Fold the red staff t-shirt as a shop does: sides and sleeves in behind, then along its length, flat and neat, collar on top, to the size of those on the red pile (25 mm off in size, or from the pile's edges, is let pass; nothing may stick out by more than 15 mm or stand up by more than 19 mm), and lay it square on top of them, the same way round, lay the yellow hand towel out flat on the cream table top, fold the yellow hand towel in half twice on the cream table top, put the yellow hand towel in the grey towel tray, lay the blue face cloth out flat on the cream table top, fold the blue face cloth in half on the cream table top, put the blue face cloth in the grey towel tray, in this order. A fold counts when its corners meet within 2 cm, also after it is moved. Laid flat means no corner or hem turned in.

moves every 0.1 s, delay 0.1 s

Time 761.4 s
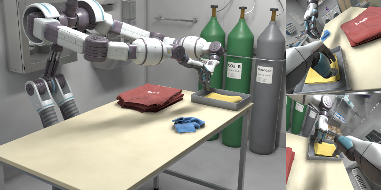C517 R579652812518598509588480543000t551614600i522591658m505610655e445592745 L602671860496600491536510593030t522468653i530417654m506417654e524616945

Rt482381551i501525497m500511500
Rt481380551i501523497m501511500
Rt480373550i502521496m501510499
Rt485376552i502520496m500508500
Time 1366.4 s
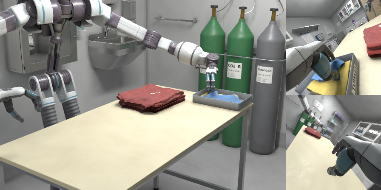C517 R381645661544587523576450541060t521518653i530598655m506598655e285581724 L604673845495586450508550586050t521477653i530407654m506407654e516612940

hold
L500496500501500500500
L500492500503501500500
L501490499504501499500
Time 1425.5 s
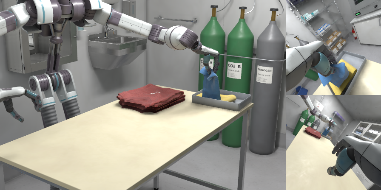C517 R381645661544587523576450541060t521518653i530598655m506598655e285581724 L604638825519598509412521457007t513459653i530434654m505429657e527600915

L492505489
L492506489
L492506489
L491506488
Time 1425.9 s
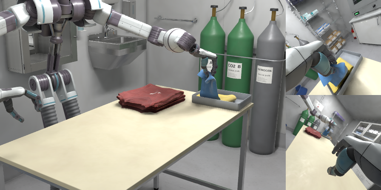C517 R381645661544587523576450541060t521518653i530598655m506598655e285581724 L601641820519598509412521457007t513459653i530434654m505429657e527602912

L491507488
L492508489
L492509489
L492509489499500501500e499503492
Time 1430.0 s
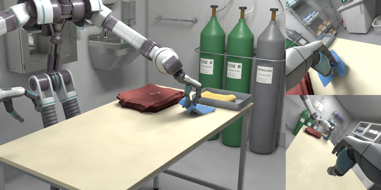C517 R381645661544587523576450541060t521518653i530598655m506598655e285581724 L572673781502600502410503456007t513460653i530435654m505430656e516619880

L493502491
L496502494
L498503498
L500505501
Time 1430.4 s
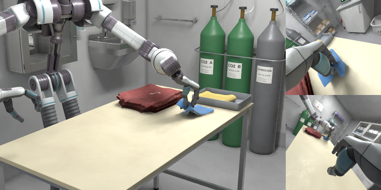C517 R381645661544587523576450541060t521518653i530598655m506598655e285581724 L569674777502600501410502456007t513460653i530435654m505430656e514620877

L502507503
L503508503
L503509504
L503510505e501500504
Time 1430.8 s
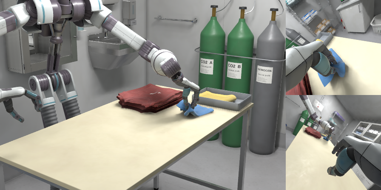C517 R381645661544587523576450541060t521518653i530598655m506598655e285581724 L569676778502600501410502456007t513460653i530435654m505430656e514621877

L503509505
L503507504
L502506503
L501504502
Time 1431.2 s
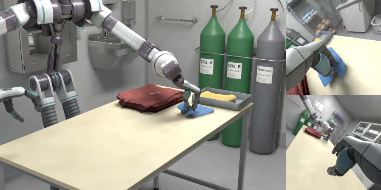C517 R381645661544587523576450541060t521518653i530598655m506598655e285581724 L570680780501600501410502456007t514460653i530435654m505430656e514621879

hold
L500502501
hold
hold
hold
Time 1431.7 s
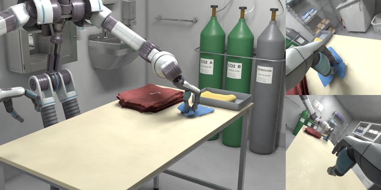C517 R381645661544587523576450541060t521518653i530598655m506598655e285581724 L571681781502600501410502456007t514460653i530435654m505430656e514622879

hold
L501503500
L501504500
L501505500
L500500500
hold
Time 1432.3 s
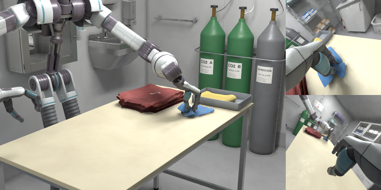C517 R381645661544587523576450541060t521518653i530598655m506598655e285581724 L571682781502600501410502456006t514460653i530436654m505430656e513622879

hold
hold
hold
hold
L500498500
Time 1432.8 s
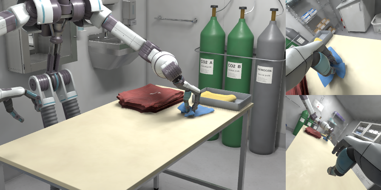C517 R381645661544587523576450541060t521518653i530598655m506598655e285581724 L571681781502600501410502456007t514460653i530435654m505430656e514622879

L501495501
L502491501
L502490501
L501490501
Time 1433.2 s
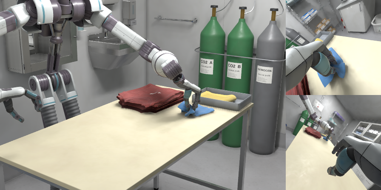C517 R381645661544587523576450541060t521518653i530598655m506598655e285581724 L571678781502600501410502456007t514460653i530435654m505430656e514621880

L501492501
hold
L500499500
hold
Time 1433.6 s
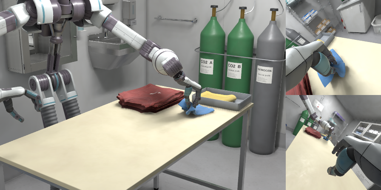C517 R381645661544587523576450541060t521518653i530598655m506598655e285581724 L572676782502600501410502456007t514460653i530435654m505430656e515620880

hold
Li499508497
Lt508490497i499498499m501500498
Lt508509500i500480501m500483499
Lt507523501i500469501m501477499
Lt504525500i500473500m500481499
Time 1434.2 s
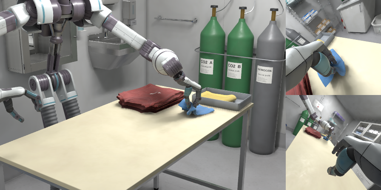C517 R381645661544587523576450541060t521518653i530598655m506598655e285581724 L572676782502600501410502456022t520464653i530423655m505420655e515620880

Lt501516499i500484499m500485499
Lt500505500m500492500
hold
Lt500499500
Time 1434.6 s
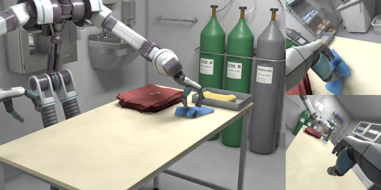C517 R381645661544587523576450541060t521518653i530598655m506598655e285581724 L572676782502600501410502456062t521484653i530401654m506402654e515620880

hold
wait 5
L501500501
hold
L501499502
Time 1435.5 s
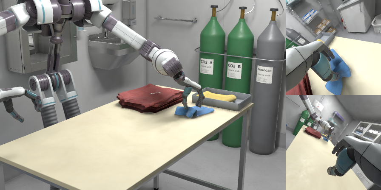C517 R381645661544587523576450541060t521518653i530598655m506598655e285581724 L572676782502600501410502456062t521483653i530400654m506401655e515620880

hold
L501499502
L501500502
L501499502
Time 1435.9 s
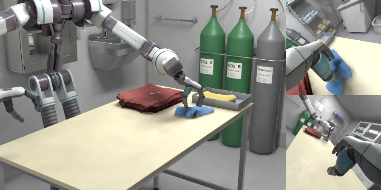C517 R381645661544587523576450541060t521518653i530598655m506598655e285581724 L572675782501600501410502456062t521483653i530400654m506401655e515620881

L501499502
L502499502
hold
L501500501
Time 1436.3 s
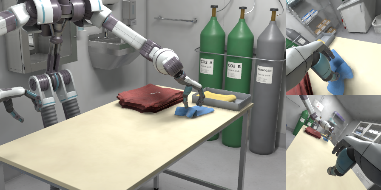C517 R381645661544587523576450541060t521518653i530598655m506598655e285581724 L573675783501600501410502456062t521483653i530400654m506401655e515620882

L501499501
hold
L500500501
hold
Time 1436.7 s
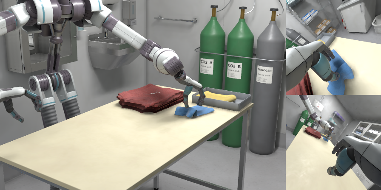C517 R381645661544587523576450541060t521518653i530598655m506598655e285581724 L573675784501600501410502456062t521483653i530400654m506401655e515620882

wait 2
L500496500
L500491500
L499484501
L498480502
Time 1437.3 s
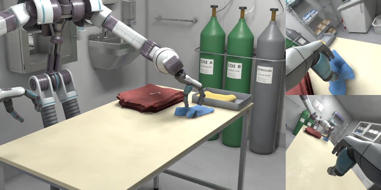C517 R381645661544587523576450541060t521518653i530598655m506598655e285581724 L573672784502600501410502456062t521483653i530400654m506401655e516619883

L498478501e506491503
L498479501e506490502
L499483500
L500489501
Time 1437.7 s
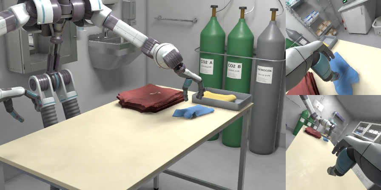C517 R381645661544587523576450541060t521518653i530598655m506598655e285581724 L572664784502600501410502456062t521483653i530400654m506401655e518616884

L500495501
L500498500
hold
hold
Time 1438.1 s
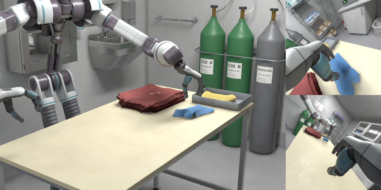C517 R381645661544587523576450541060t521518653i530598655m506598655e285581724 L572661785501600501410502456062t521483653i530400654m506401655e519615884

L497503500500498500500t500502500i500499501m500498500
L494506500500496500500t500505500i500495501m500495500
L489510501501493499500t500509500i500492500m500492500
L486512501501490499500m500493500
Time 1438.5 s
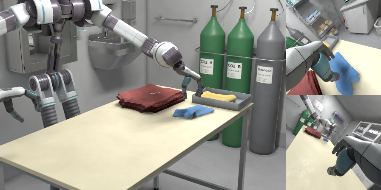C517 R381645661544587523576450541060t521518653i530598655m506598655e285581724 L570663785502600501412502452068t521486653i530397655m506397655e518616883

L484515500501489499500
L484516500501488498500
L486517500501489499500e491509489
L488516501501490500500e496503491
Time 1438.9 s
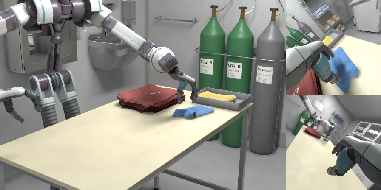C517 R381645661544587523576450541060t521518653i530598655m506598655e285581724 L563670785503600503423504436079t521492653i530392654m506392655e513622878

L492514500501492500500e499498493
L494515499500494500500e500497494
L495515500500494500500e499499495
L496514500500495500500e497502495
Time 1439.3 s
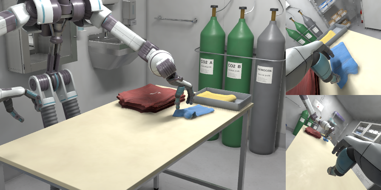C517 R381645661544587523576450541060t521518653i530598655m506598655e285581724 L560676785503600503430505429079t521492653i530392654m506392655e513621875

L497511500500496500500e497502495
L498507500
L498503500500499500500
L499501500
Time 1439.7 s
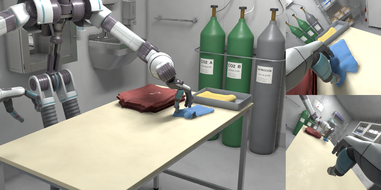C517 R381645661544587523576450541060t521518653i530598655m506598655e285581724 L559680785503600504434505425079t521492653i530392654m506392655e511622874

hold
hold
L500501500
L500502500
L500503499
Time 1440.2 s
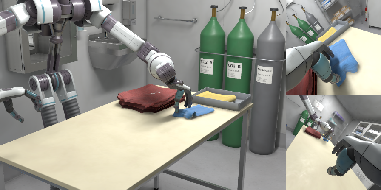C517 R381645661544587523576450541060t521518653i530598655m506598655e285581724 L559680785503600504434505425079t521492653i530392654m506392655e511622873

L501504499
L501505499
L501506499
L501506499
